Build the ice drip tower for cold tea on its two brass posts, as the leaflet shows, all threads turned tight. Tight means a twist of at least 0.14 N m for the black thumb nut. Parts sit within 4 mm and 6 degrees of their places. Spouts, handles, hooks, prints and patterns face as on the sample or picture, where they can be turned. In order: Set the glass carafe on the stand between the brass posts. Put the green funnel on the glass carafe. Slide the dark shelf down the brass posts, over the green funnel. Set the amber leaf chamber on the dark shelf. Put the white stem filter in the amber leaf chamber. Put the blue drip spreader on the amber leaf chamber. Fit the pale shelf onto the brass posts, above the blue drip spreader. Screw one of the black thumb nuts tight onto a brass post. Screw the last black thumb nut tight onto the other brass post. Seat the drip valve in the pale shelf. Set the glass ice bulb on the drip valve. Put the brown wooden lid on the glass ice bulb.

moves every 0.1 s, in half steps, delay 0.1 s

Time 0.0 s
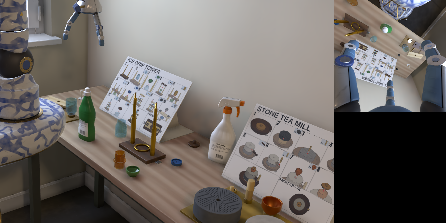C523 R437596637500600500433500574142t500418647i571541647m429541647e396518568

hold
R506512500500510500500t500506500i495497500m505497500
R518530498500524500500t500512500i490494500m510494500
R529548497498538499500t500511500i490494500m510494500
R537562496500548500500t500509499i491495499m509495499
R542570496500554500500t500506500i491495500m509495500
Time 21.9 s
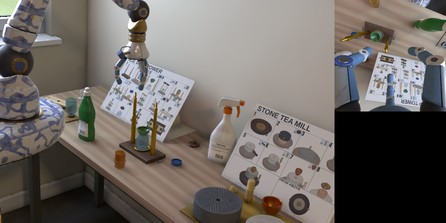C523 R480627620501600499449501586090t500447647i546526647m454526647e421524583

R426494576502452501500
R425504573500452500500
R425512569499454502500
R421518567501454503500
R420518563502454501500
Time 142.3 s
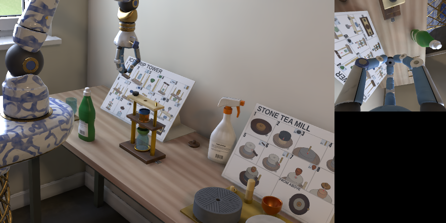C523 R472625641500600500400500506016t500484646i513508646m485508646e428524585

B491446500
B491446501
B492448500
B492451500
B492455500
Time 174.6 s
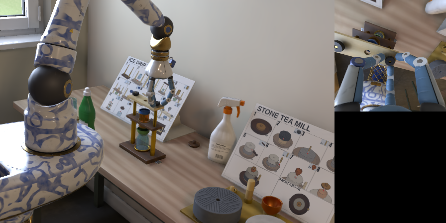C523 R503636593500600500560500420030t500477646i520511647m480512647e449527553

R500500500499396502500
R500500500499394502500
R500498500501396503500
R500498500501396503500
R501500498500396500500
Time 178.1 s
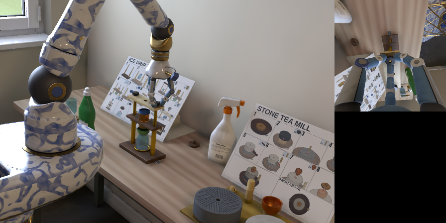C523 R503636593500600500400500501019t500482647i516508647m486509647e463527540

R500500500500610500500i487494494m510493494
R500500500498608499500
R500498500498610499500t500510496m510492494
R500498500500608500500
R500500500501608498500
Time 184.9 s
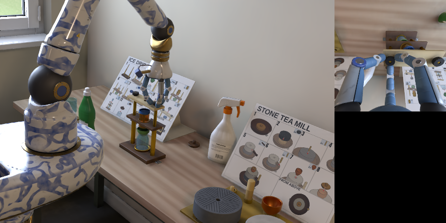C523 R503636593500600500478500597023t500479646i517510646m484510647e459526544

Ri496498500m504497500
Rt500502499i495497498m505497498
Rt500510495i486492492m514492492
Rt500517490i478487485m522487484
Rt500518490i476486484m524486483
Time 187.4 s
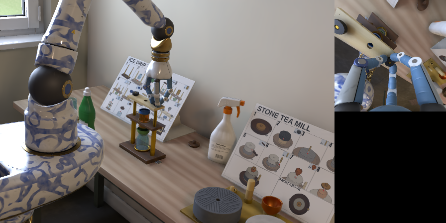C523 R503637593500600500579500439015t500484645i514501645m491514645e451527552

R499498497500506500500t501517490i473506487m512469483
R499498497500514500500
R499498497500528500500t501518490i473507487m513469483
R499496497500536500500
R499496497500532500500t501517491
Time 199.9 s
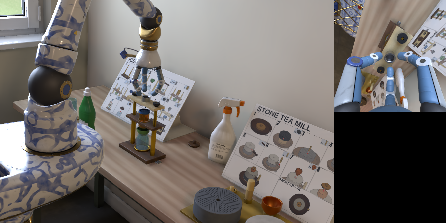C523 R492629604500600500574500567045t500469647i526515647m474515647e451526549

R436482556500486500500
R424490566500484500500
R418496569500484500500
R415498572500484500500
R415500572500484500500
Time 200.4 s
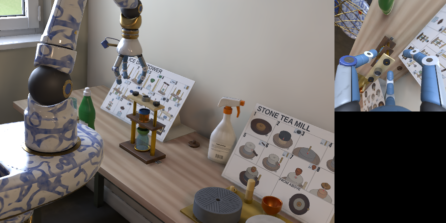C523 R473626621500600500565500576067t500458647i536521647m464521647e446527553

R416502570502484501500
R416504570502484501500
R418506571502484501500
R417510572502484501500
R416514570500484500500
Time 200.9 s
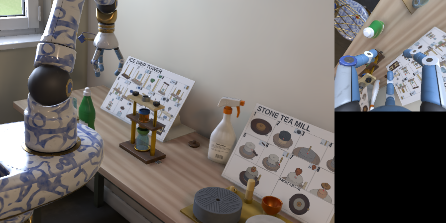C523 R451627640500600500553500585067t500458647i536521647m464521647e441532564

R417518568500484500500
R418524569502484501500
R421536567502484501500
R424546564502484501500
R431560558502486501500
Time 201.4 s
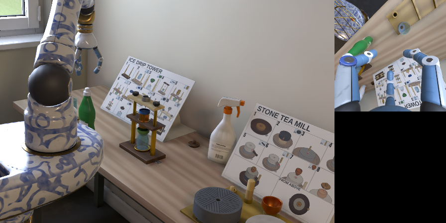C523 R431632656501600499541500591067t500458647i536521647m464521647e433545580

R442572550502488501500
R454586539502492501500
R468594529502494501500
R484584516
R494568506502498501500
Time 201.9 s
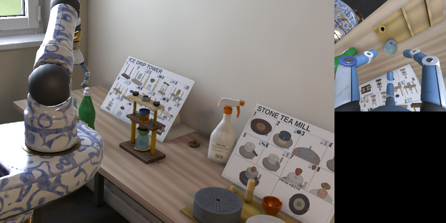C523 R415655669500600499532501595067t500458647i536521647m464521647e426565593

R500536500
R503512499
hold
hold
R498520499t500503500i498498500m503499500
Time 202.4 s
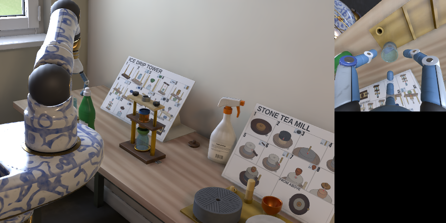C523 R415662670500600500531500595067t500458647i536521647m464521647e426570595

R497542497t500502500
R497546497t500506499i493496499m508496498
R499534497t500501500i499500500m501499500
R501518498t500504499i496498499m504497499
Rt500500501i500500501m499500500
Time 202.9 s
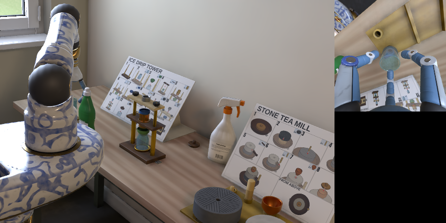C523 R414671669500600500531500595058t500462646i532518646m469518646e425574597

Rm499500500
hold
Rt500503500i498499500m502499501
R500500500t500506500i495497500m504498501
Rt500506499m504498500
Rt500506500i495497500m505497500
Rt500506500i495497500m505497500
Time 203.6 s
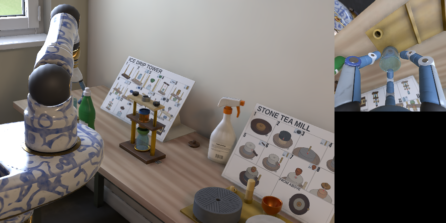C523 R415671669500600500532500595051t500467647i529517647m471517647e425574597

Rt500505500i495497500
Rt500504498i494496498m506497498
Rt500512495i484490493m516491493
Rt500520491i475485486m525485486
Rt500522490i472485484m527484485
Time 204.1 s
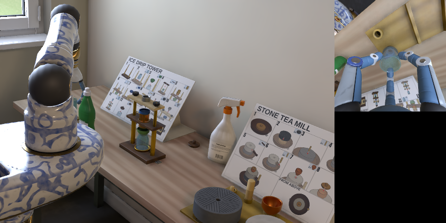C523 R415671669500600500532500595042t500472646i525514647m475515647e425574597

R500494500
R500470500t500521491i473485485m527486486
R504444499
R519420494
R535410491
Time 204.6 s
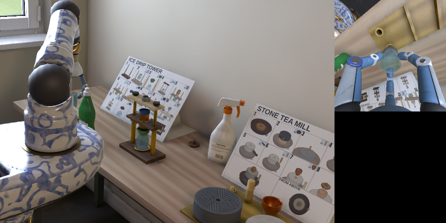C523 R415663669500600500531500595040t500472646i524514646m475514646e426571595

R552412485500498500500
R565420478
R573430473
R576438470498498499500
R582440465
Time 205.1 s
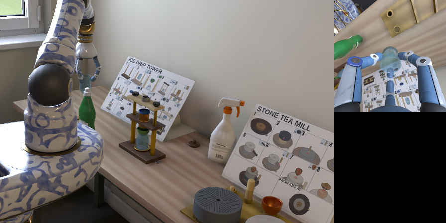C523 R432642664500600501530499595040t500472646i524514646m475514646e434555587

R582446461500498500500
R581450457500498500500
R583452451498498499500
R580456448498498499500
R577458444
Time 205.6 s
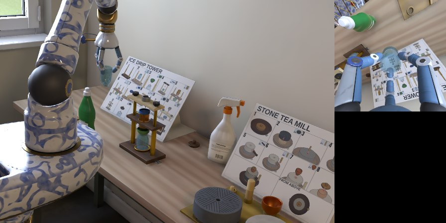C523 R454628652500600501528499596040t500472646i524514646m475514646e444542576

R574458439498498499500
R572458434497498501500
R570460429497498501500
R567462426498498499500
R563464423500498500500
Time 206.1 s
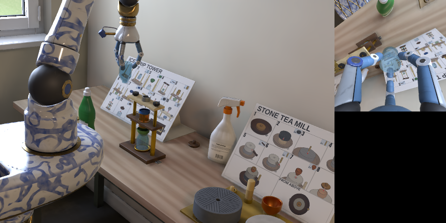C523 R473617634500600500526500597040t500472646i524514646m475514646e450533562

R560466421500498500500
R555470416498498499500
R552478414498496499500
R546490417
R538504429
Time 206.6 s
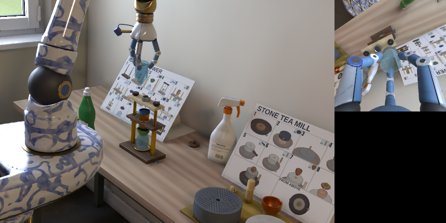C523 R489610612500600501523499597040t500472646i524514646m475514646e450525546

R523520453
R511528476
R503520491
hold
Ri473486485
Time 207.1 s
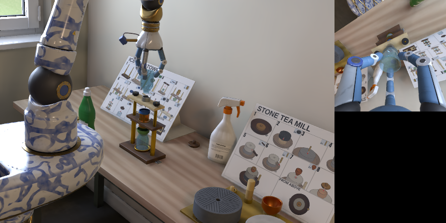C523 R493615603500600500523500597040t500472646i524514646m475514646e450523541

hold
R501500503t500524489i469484481m531483482
R501508503t500530485i463480475m537480475
R502518501t500531484i462479473m538479474
R502518501m539479473
R500514500
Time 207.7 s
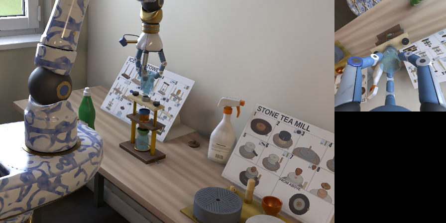C523 R493617604500600500523500597040t500473646i524514646m475514646e451523542

R500514500
R500514500
R500514500
R500516500
R500522500
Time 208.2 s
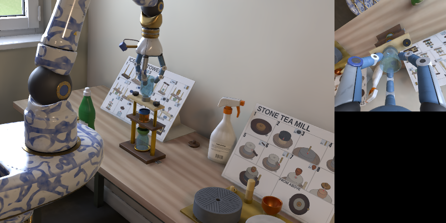C523 R493621603500600500524500597040t500473646i524514646m475514646e452524543

R502526501
R502524501t500530483i463478473m538479474
hold
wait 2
R499514502t500524490i470483483m530483484
R499506502t500508497i489494496m511494496
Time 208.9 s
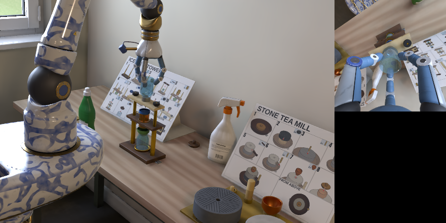C523 R493622603501600501524499597039t500473645i524514645m475514645e452524544

R502504501t500499500i500500501m500500501
R502504501t500499500i501500500m500501500
R500502500t500499500i501501500m499501500
R500494500t500499500i501501500m499501500
R500472500t500495500i505503500m496503500
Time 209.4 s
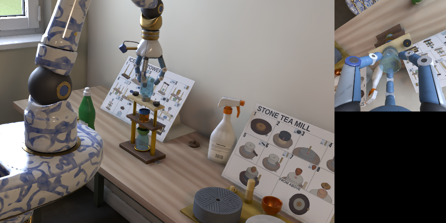C523 R493622604500600500524500597045t500470645i527515646m473515646e452524543

R502448501500498500500t500493500i506504500m495504500
R509442505500492500500t500494501
R520452509499486502500t500497501
R538472520499476502500m499500501
R552492527500466500500
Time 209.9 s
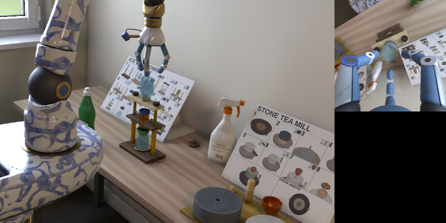C523 R495612604500600501520499598058t500463646i532518646m468519646e451523541

R560514530500460500500
R563526531500456500500
R565532532501456498500i500500501e546536544
R563536533501458498500
R563540533501456498500
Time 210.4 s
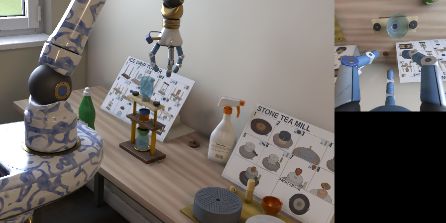C523 R511614612499600500481500598059t500463646i533519646m467518647e463531552

R565546532500456500500
R563556531500456500500
R561564532503458499500
R557576531503460499500
R552586527501464498500
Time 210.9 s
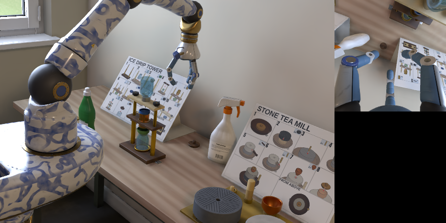C523 R527625620499600499447500585059t500463646i533519647m467518647e478546562

R541592521501472498500
R533596516503478499500
R525600513503482499500
R519600511501486498500
R512602508501490498500
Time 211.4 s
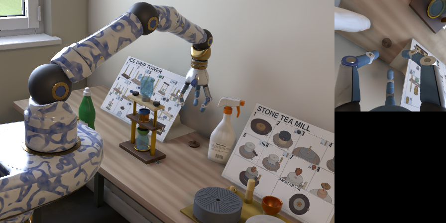C523 R539652627499600500425499566059t500463646i533519647m467518647e489565569

R507602505
R502584501501498498500
R500562500
R500532500
hold
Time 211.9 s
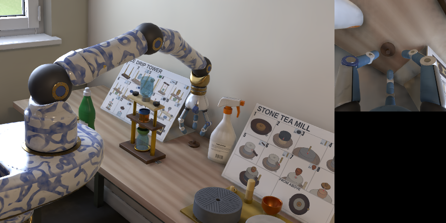C523 R541676628500600499421500562059t500463646i533519647m467518647e493580573

hold
hold
R505512493t500502501i497498500m503499500
R509526486t500508501i492496500m508496500
R508534488t500512500i489494500m511494500
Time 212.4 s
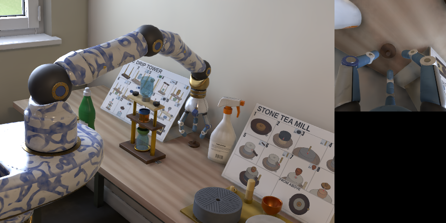C523 R542678627500600500421500562058t500463647i532519647m468518647e493581573

R504532495t500513500i489494500m511494500
R500518500t500503499i497498499m503498499
Rt500506498i493496497m507496497
R500500500t500505500i496497500m504497500
Rt500503499i496498499m503498499
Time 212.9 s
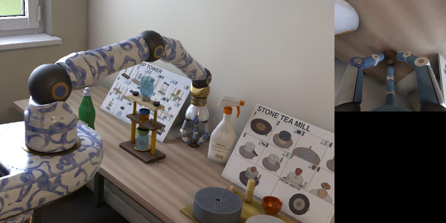C523 R543684626500600500421500562034t500475647i522513647m479512646e494585573

Rt500504499i494497498m506497498
Rt500503501i498499501m502499501
Rt500502501i498499501m502499501
Rt500503501i499499502m501499502
Rt500505500i497498500m503498500
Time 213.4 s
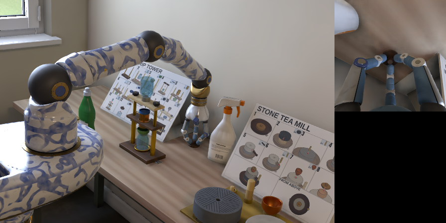C523 R543684626500600500421500562020t500482647i516509646m485509646e494585573

Rt500505500i496498500m504498500
Rt500505500i496497500m504498500
Rt500505500i496498500m504498500
Rt500502499i498499499m502499499
Rt500505496i492496495m507496495
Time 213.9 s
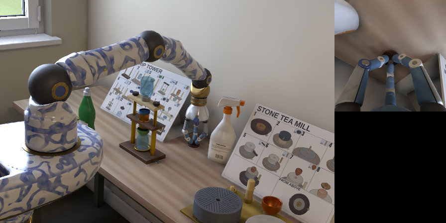C523 R543684626500600500421500562011t500488647i512507647m488507647e494585573

Rt500509494i488493492m512493492
R500494500t500510495i487492492m513492492
R500470500
R500442500i488493493
R498418499
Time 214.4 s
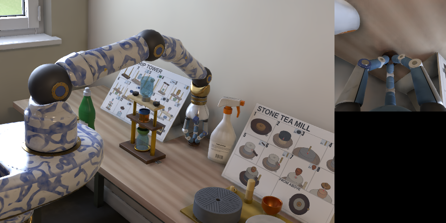C523 R543682626500600500421500562009t500488646i511506646m489506646e494583572

R497402497
R493394495500502500500
R489392494500504500500
R481392493499506502500
R474396489499508502500
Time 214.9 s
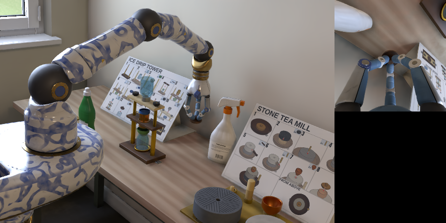C523 R541656625501600500422500563008t500489646i511506646m489506646e490566568

R467398486499510502500
R459404483499512502500
R450408478499516502500
R444412474500518500500
R436420471500520500500
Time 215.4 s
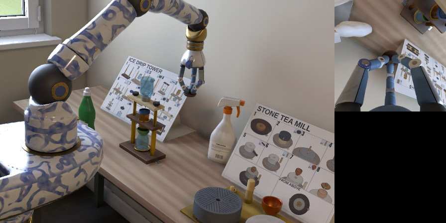C523 R532629621500600500429500571008t500489646i511506646m489506646e480547560

R428428468499522502500
R421436466499524502500
R417440464499524502500
R416448462499526502500
R414456461499526502500
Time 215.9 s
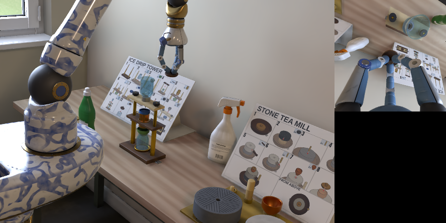C523 R512610612501600501445500584008t500489646i511506646m489506646e464530548

R423474466499522504500
R437496474497518503500
R462518482497512501500
R482530491499506502500
R492524497499504502500
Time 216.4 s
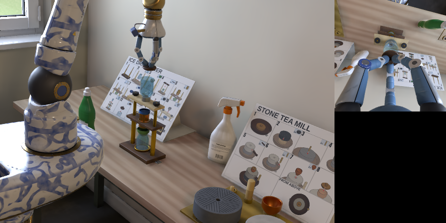C523 R494605604501600500461500592008t500489646i511506646m489506646e451522538

hold
hold
hold
R503510499
R505518498
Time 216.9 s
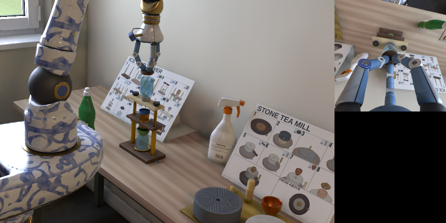C523 R493609603500600500463500593008t500489646i511506646m489506646e451522539

R504518499
R502514501
R500512500
R501512498
hold
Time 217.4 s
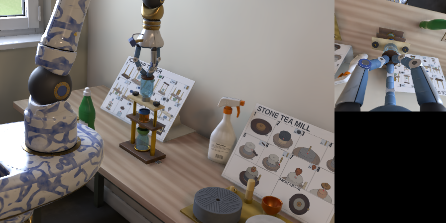C523 R494614603500600500463500593008t500489646i511506646m489506646e452523540

R500502500i487494492m512494493
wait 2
Rt500507497i490495495m510495495
Rt500502499i497498499m503498499
R500498500t500499500i501500500m499500500
Rt500499500i501500500m499501500
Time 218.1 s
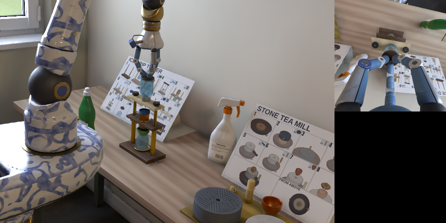C523 R494614603500600500463500593009t500489646i511507646m489506646e452523540

R500496500t500498500i501501500m499501500
R500490500t500498499i502501499m498501499
R500470500t500494500i505503500m495503500
R499450497t500491500i507504500m493504500
R494444492t500492501
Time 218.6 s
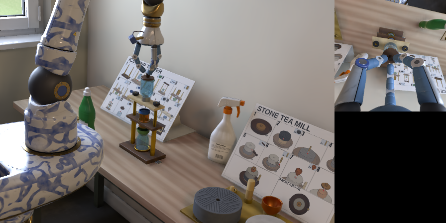C523 R494610603500600500463500593019t500483646i515509646m484509646e451523539

R488446481i504502500
R474456461t500498500
R459466443m499501500
R459480443
R468492453
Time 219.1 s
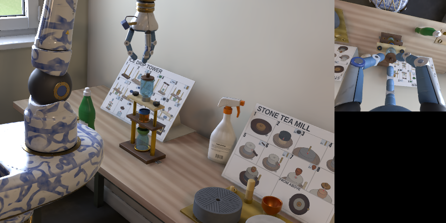C523 R487598594500600501463500593031t500476646i520512646m480512646e443519530

R482498472
hold
hold
hold
hold
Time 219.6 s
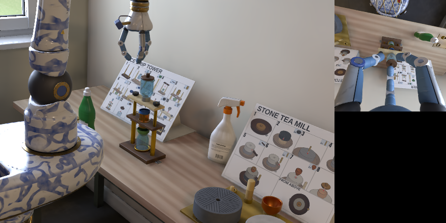C523 R484598589500600500463500593031t500476646i520512646m479512646e438518524

hold
hold
R500500500
hold
hold
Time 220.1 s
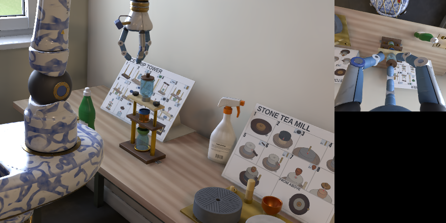C523 R484598589500600500463500593031t500476646i520512646m479512646e438518524

hold
hold
hold
hold
hold
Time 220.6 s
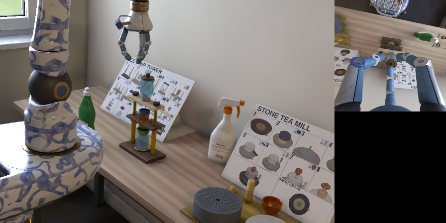C523 R484598589500600500463500593031t500476646i520512646m479512646e438518524

done
